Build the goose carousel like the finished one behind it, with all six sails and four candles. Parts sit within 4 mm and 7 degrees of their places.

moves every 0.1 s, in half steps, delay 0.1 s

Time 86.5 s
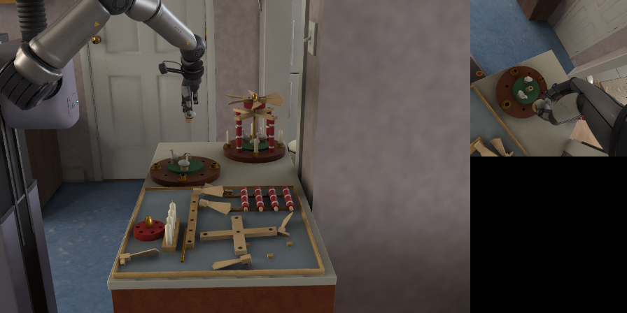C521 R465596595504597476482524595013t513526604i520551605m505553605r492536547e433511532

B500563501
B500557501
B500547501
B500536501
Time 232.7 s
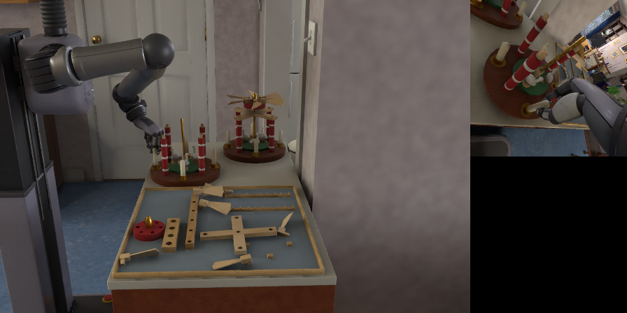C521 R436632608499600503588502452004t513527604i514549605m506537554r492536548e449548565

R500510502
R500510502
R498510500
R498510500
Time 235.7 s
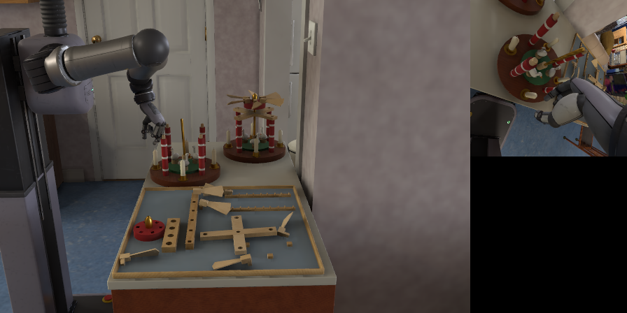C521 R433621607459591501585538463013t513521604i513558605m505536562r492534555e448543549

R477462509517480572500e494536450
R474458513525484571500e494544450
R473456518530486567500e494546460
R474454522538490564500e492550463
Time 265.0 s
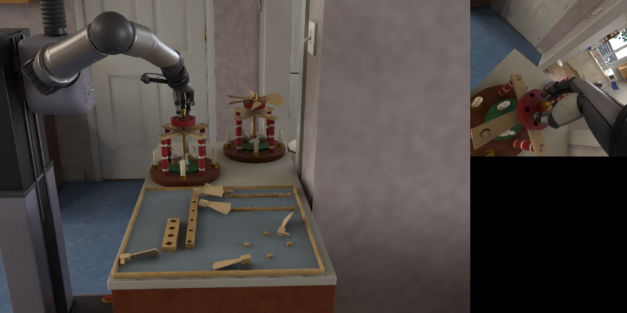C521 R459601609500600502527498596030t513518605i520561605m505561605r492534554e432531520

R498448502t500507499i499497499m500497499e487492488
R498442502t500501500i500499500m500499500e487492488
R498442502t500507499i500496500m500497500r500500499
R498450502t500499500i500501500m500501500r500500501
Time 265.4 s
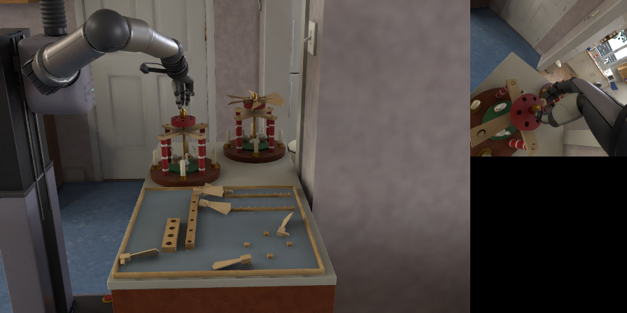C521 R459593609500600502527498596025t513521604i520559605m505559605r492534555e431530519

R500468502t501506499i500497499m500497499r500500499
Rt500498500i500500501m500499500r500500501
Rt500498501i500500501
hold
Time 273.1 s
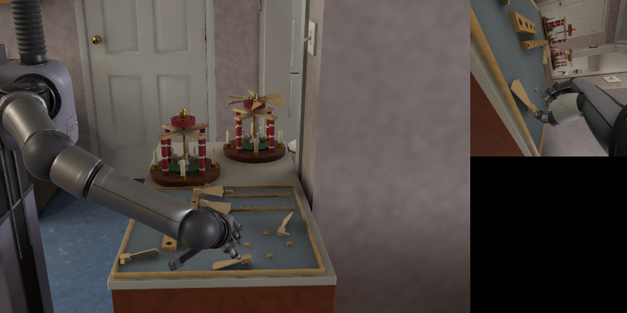C521 R500637471548583529490473596024t513521605i520558606m505558605r492534556e418576451

R516524509
R523536514
R523536514
R515526511500500500500
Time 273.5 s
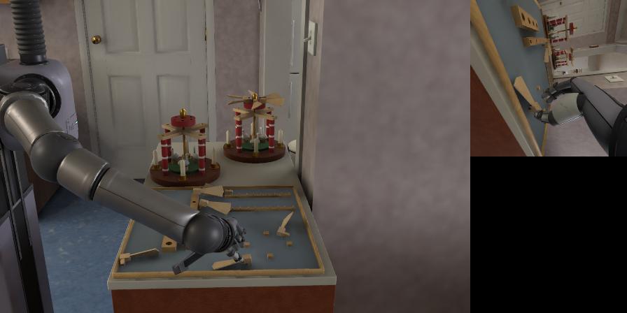C521 R502640472548583529490473596024t513521605i520558606m505558605r492534556e421578453

hold
hold
Rt500505500i500494500m500497501
R500498500500500500500t500506500i500493500m500496501
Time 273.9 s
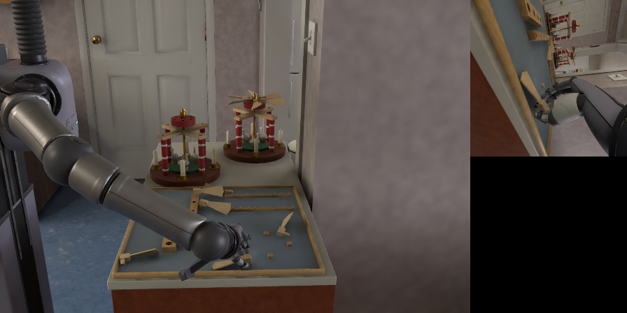C521 R504644473548583529490473596024t513521605i520558606m505558605r492534556e424581456

Rt500506500i500493500m500495500
Rt500506499i500493499m500494499
Rt500506500i500493500m500494500
Rt500501500i500498500m500495500
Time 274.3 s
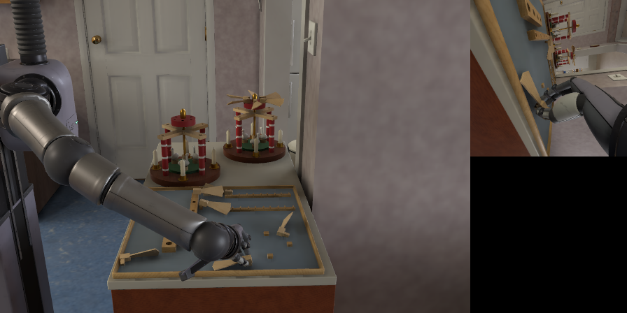C521 R504644473548583529490472596011t513527605i520550606m505552605r492534556e424581456

R498498502t500502500i499497499m500499500
Rt501510497i499494497m500498498r500500499
Rt502517494i498491497m500495497r500500497
Rt503521492i498490496m500492496
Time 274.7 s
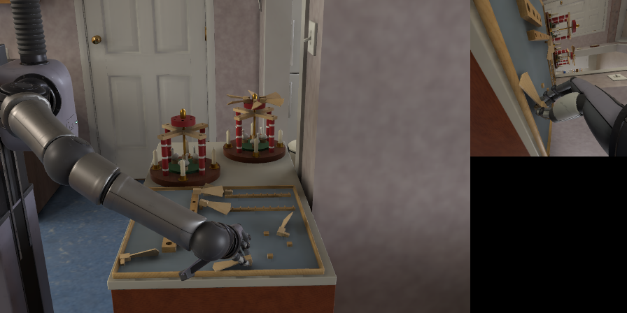C521 R504644473548583529490472596009t512527605i520548606m505550605r492534556e424581456

Rt503519492
Rt503519493i498488496m499491496r500500498
Rr500500498
Rr500500498
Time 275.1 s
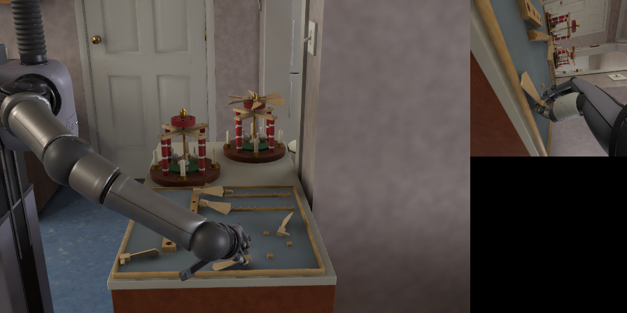C521 R504644473548583529490472596007t512530604i521548606m506550605r492534553e424581456

hold
Rr500500498
hold
hold
R498478502r500501498
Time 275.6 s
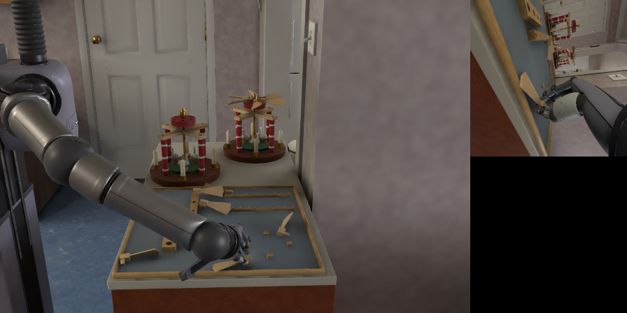C521 R504644473548583529490472596007t512529605i521548606m505549605r492534550e424581456

R498456511
R499440537501496504500
R498440572499492506500
R496444603500490510500t504520492r500501499
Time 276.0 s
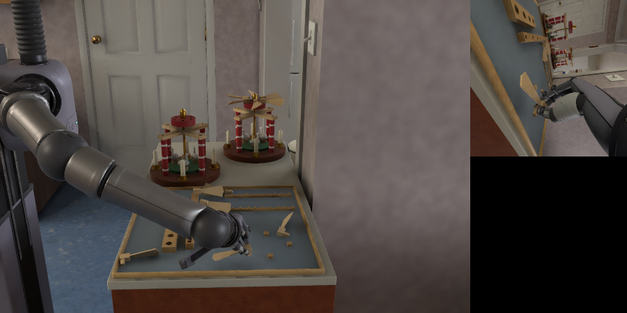C521 R504637476547583530489472595007t512529605i521547606m505549605r492535548e423578454

R496448621498488511500
R491448628498488511500
R490448631498488511500
R486448631496488509500
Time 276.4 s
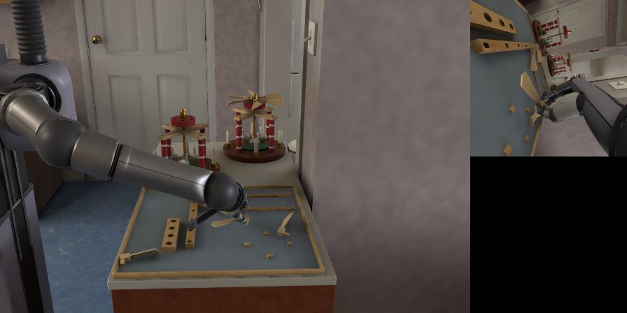C521 R503628496539586532484472595007t512529605i521548606m505550605r492536547e423571454

R482448630496488509500e522470518
R477446629493488507500e522470520
R473446628493490506500i496488495
R469446629493490504500
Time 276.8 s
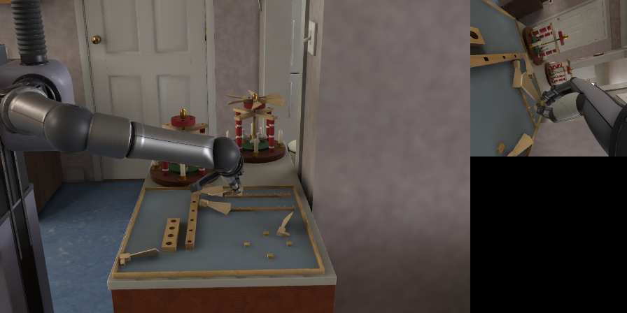C521 R499620518532589531479475594007t512529605i521548606m505550605r492536547e426566457

R465448628492490502500
R460448624492490502500
R456448623492492500500
R449450623490492500500
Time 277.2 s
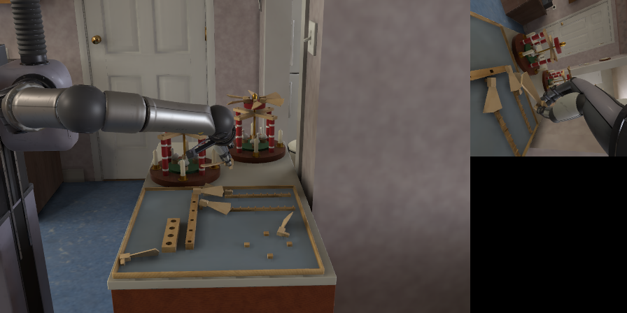C521 R493611539529591528474479594007t512529605i520548606m505549605r492536547e431558462

R446452623489492498500
R443452622489492498500
R439454621491492498500
R435456619491492496500
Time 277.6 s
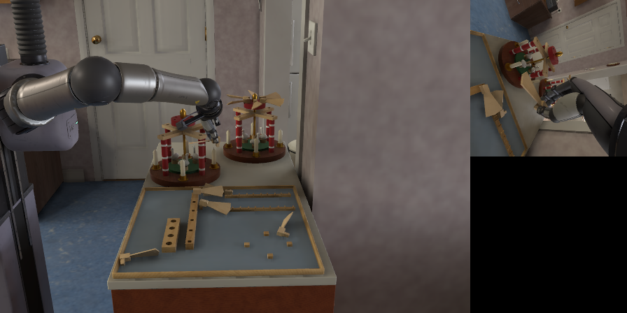C521 R484603559529593524470485594007t512529605i520548606m505549605r492536547e435548471

R430460618491492496500
R426464617491492496500
R421466614491492496500
R418470611491492494500
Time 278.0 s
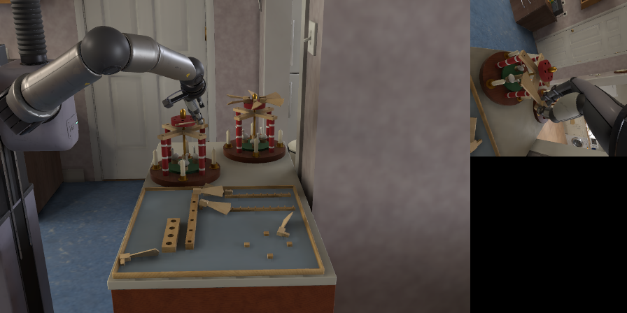C521 R472596579530593520465491593007t512529605i520548606m505549605r492536547e437536485

R414474609489492494500
R413480605489492494500
R416488599491492496500
R435508572493494497500
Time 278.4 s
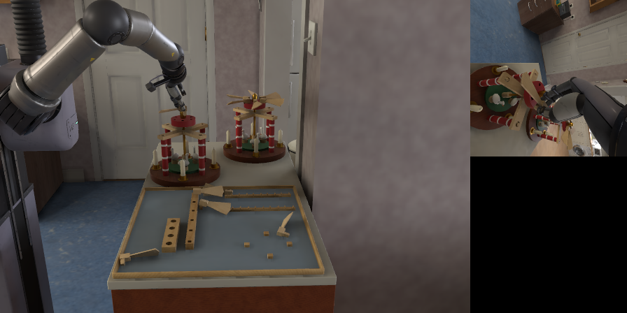C521 R458592597533593515461499592007t512529605i520548606m505549605r492536547e434524503

R460528545
R483530518
R495518505
hold
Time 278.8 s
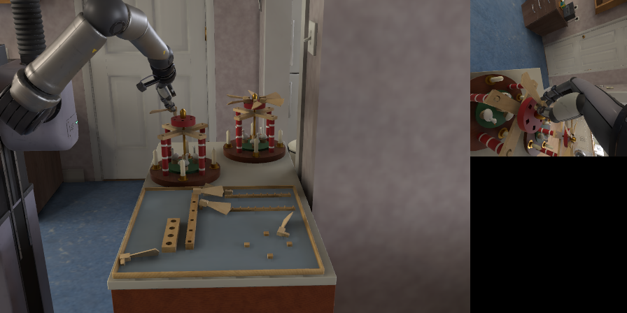C521 R451596605533593513459502591007t512529605i520548606m505549605r492536547e432521514

hold
hold
R500500500500498500500
R500504498498494500500
R499506496496490501500
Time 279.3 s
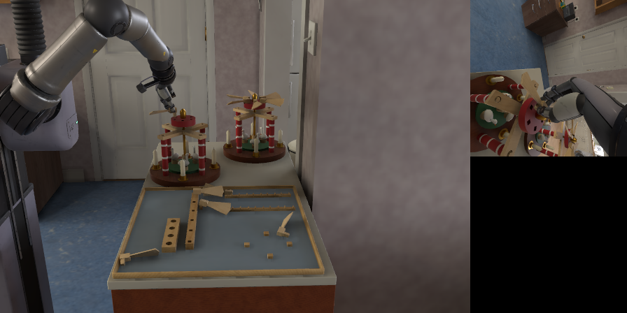C521 R451596605533593514458501591007t512529605i520548606m505549605r492536547e432522514

R499508496
R500508498
R500508500
R498508500
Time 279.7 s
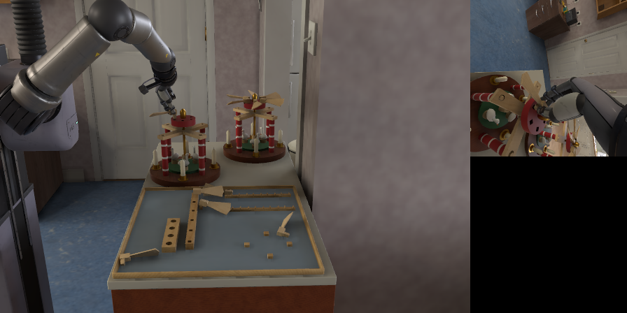C521 R451598604532594514455503589007t512529605i520548606m505549605r492536547e434523514

R498510500
R498512500
R498512500
R498512500500498500500
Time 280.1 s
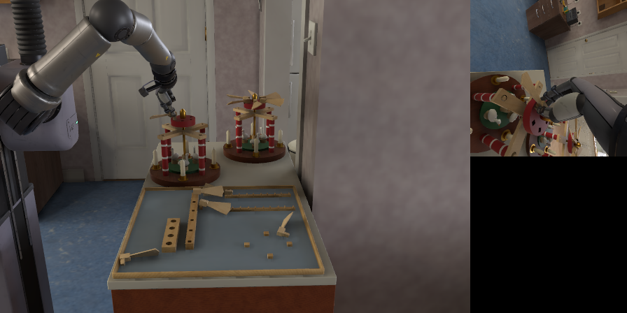C521 R451600604532594514455503589007t512529605i520548606m505549605r492536547e434524514

R498510500
R500510500
hold
hold
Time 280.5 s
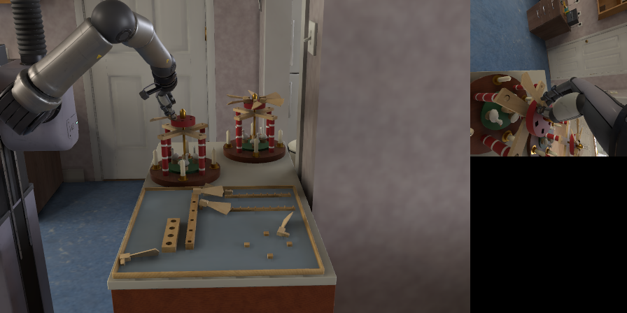C521 R451602604532594514454503589007t512529605i520548606m505549605r492536547e435525515

Rt503519493
R498500500
hold
Rt502515495i499491497m500494498
Rt501505499i500497499m500498499
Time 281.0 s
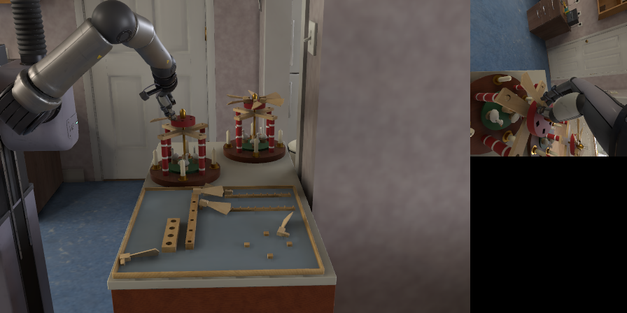C521 R451602604532594514454503589007t512529605i520548606m505549605r492536547e435525515

Rt500499500i500501500m500501500
Rt500498500i499502500m500502500
Rt500497500i499503500m500503500
Rt500496500i500504500m500504500
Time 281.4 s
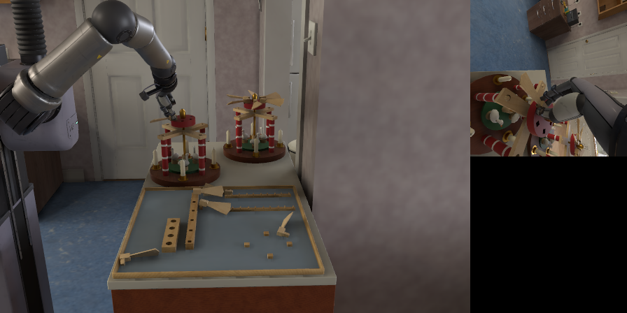C521 R451602604532594514454503589011t512527605i520550606m505551605r492536547e435525515

Rt501495500i500507500m500505500r500499504
Rt501497499i500505499m500503500r500498505
Rr500498506
Rr500499505
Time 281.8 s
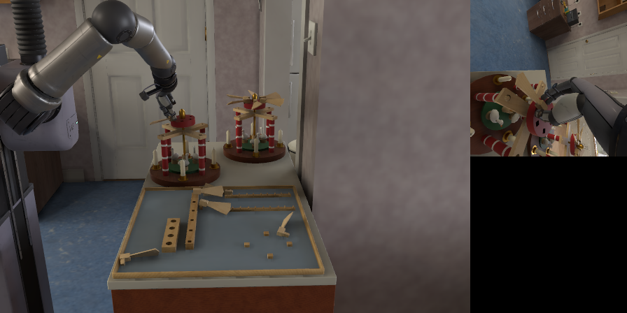C521 R451602604532594514454503589021t512522605i520556606m505556605r492535550e435525515

R498496500
R494480499
R491462494498502500500t500503501i500497500m500497500r500500501
R493456477495512505500t500503499i500498499m500498499
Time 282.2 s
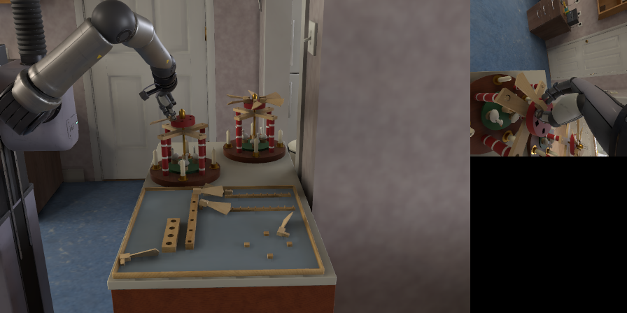C521 R451601604532594514454503589021t513522604i520556605m505556605r492534555e435525514

R502464459489526515500t500502500i500497500m500498500
R516484440482540522500t500505499i500498500m500497499
R526504427477550529500t501511497i500495499m500495498r500500498
R533518420474556532500t500501500i500499500m500499500r499500500
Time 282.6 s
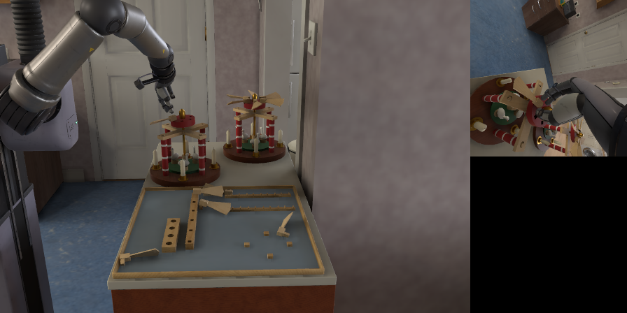C521 R451595598527596505465505594015t513526604i520553605m505553605r492534555e430519511

R534524418474560532500t500504499i500497499m500498499r500500499
R532526416474562532500t499494502i500502501m500503502r500500501
R529530414473562530500
R527532413473562528500
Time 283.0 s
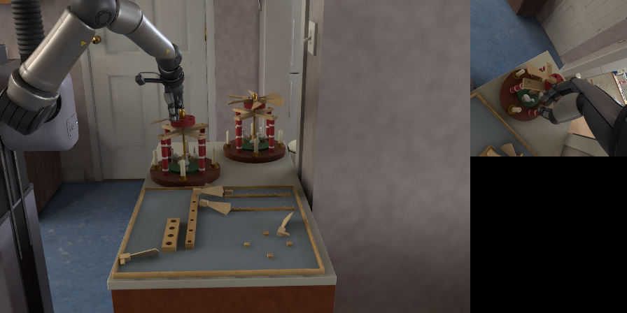C521 R456599583506599484496516599008t513530603i520551605m505551604r492534555e427516510

R527534413473562526500m500501500
R525536411473562526500
R522538410472562524500
R522540410474562522500
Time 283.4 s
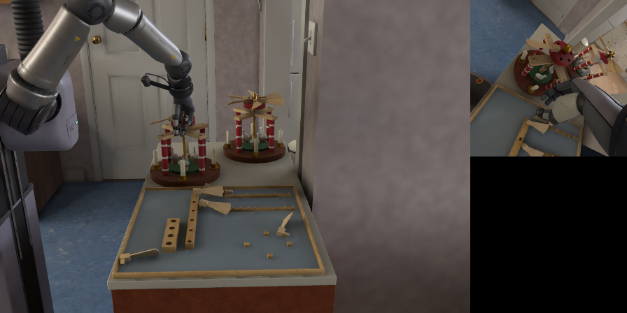C521 R460605568482594471528533590015t512526604i520553605m505553605r492534555e425515511

R520542408473564520500
R518542409471564520500
R516542407471564518500
R514542407471564516500
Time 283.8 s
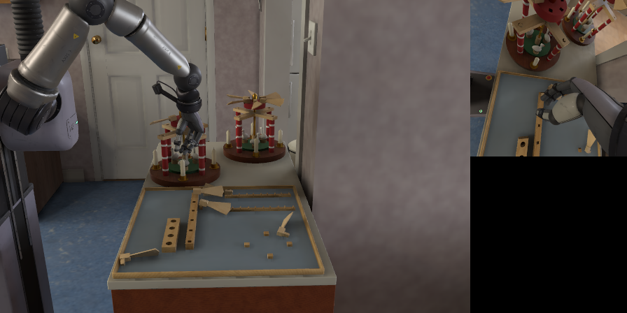C521 R463612552458585469553551568015t512525604i520553605m505553605r492534555e425515514

R513542405471564516500
R511540406470564514500
R511538404468564513500
R507538405467564511500
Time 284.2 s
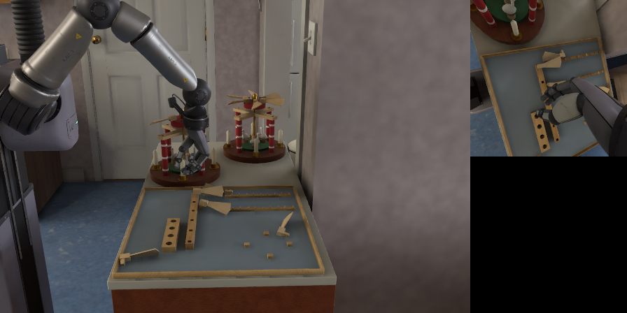C521 R465618536439575475567566534015t512525604i520553605m505553605r492534555e428518517

R505536405467564511500
R503532405467562509500
R503530403465562507500
R503528403462562506500
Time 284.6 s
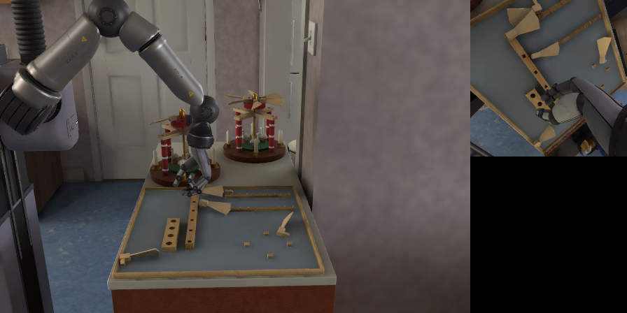C521 R466625519426567487568573494015t512525604i520553605m505553605r492534555e433523520

R501526404462562506500
R499522404462560506500
R497520405460560504500
R495518403458560503500
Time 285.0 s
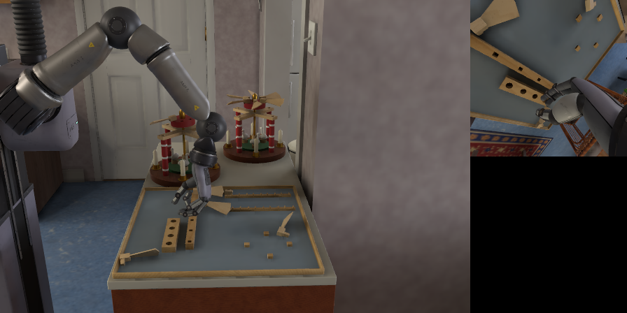C521 R467629503422563502555570455015t512525604i520553605m505553605r492534555e438530522

R493516405458558503500
R489516408459556500500
R485518415462552502500
R473526440469540500500
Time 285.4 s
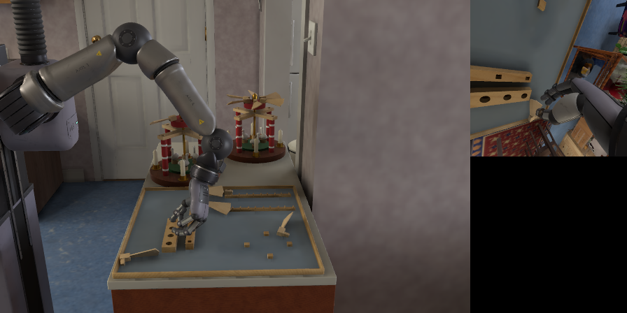C521 R466633487424563514532556424015t512525604i520553605m505553605r492534555e443538522

R465530470482524500500
R470524492492510500500
hold
hold
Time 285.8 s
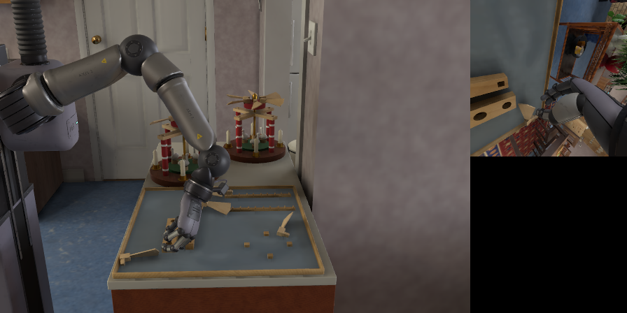C521 R462637479427565519517545412015t512525604i520553605m505553605r492534555e446544522

hold
hold
R487510507500500498500
R473520510499502496500
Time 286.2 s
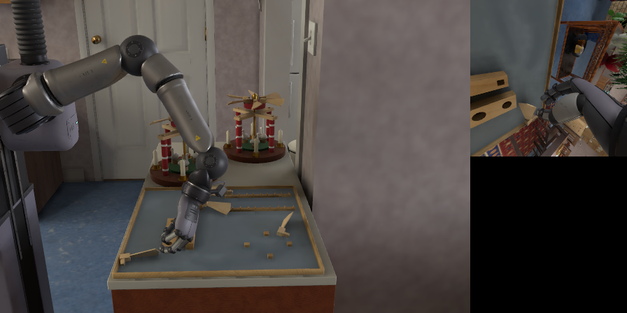C521 R461638479427565519517545412015t512525604i520553605m505553605r492534555e446544522

R462530514
R464528512499504496500
R473520510
hold
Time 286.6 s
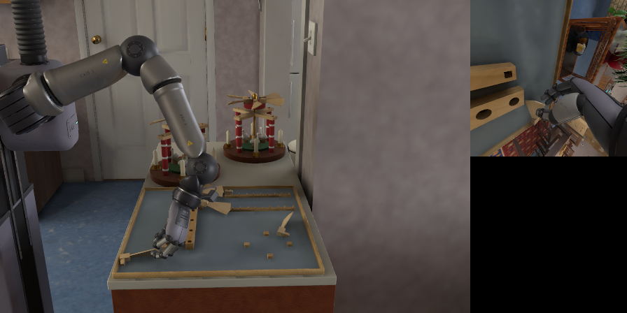C521 R456643481428567520516544412015t512525604i520553605m505553605r492534555e446544524

R495502503502500498500
Rt500504500i500495500m500496500
Rt500505500m500495500
Rt500505500i500494500m500495500
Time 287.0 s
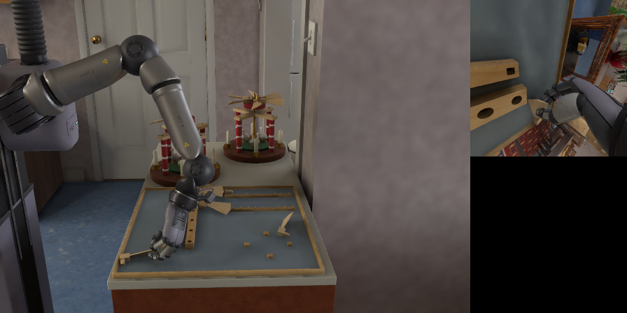C521 R455644481429568521517544412011t512527605i520550606m505551605r492534555e446544524

Rt500505500i500494500m500495500
Rt500505500i500494500m500495500
Rt500505500m500495500
R498500502t501503499i500497499m500498499
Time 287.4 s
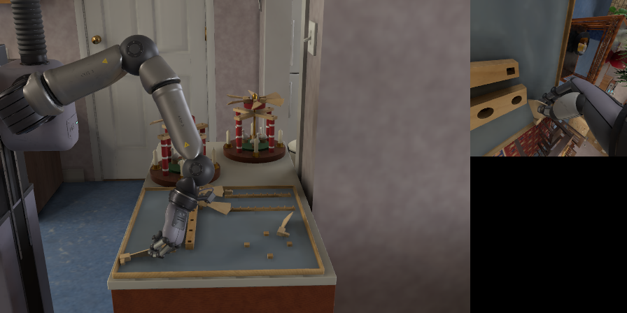C521 R455644481429568521517545412000t512532605i520544606m505546606r492534555e446544524

Rt501509496i499495497m500496497r500500499
Rt502516493i498492496m499494495r500500497
Rt502517493m499493496
hold
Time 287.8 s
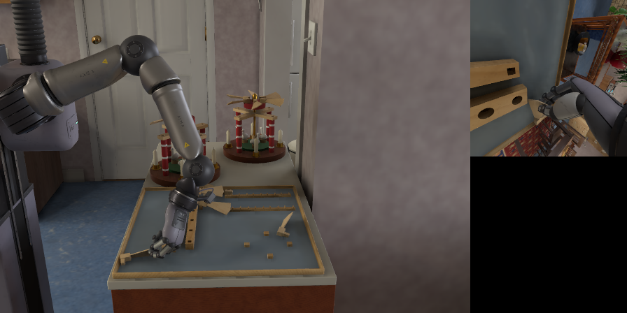C521 R455644481429568521517545412000t512533604i520543605m505545605r492534553e446544524

R498498500r500500498
Rr500500498
Rr500500498
hold
Ri497492497r500500498
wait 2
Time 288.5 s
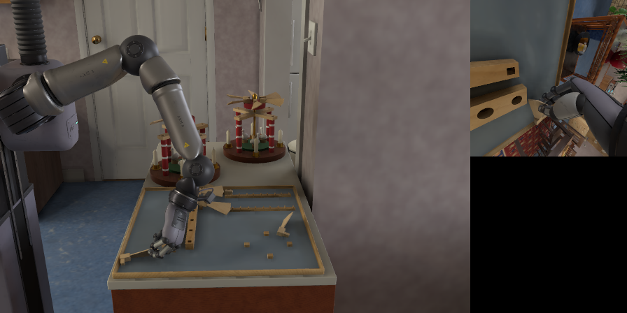C521 R455644481429568521517545412000t512534604i520543605m505545605r492534550e446544524

R498476502r500501498
R500454510502500500500
R508438537513504502500
R515438573527510503500
